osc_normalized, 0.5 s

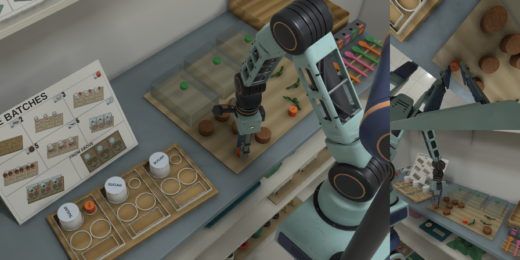R 386 -29 46, -1 0 -100, 86 -51 -1, 27. Base. Camera -168 673 1251, 46 -42 -79, -67 -74 0

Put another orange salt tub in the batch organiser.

[0.057, 0.133, 0.187, 0.000, 0.000, 0.000, 0.68, 0.000, 0.000, 0.000]
